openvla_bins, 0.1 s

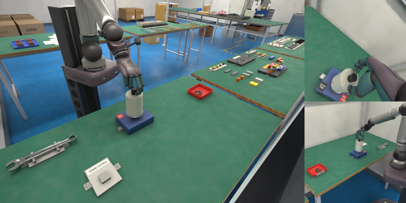R -79 -54 673, -4 82 57, 65 46 -61, 47, tips 15 16 124, 24 77 125, 6 78 126, -10 42 64, -21 39 58. Base. Camera 542, 4 -81 -58

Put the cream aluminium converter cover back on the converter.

128 118 122 128 128 128 124 128 128 128 128 128 128 128 128 128 128 128 128 128 128 128 128 128 128
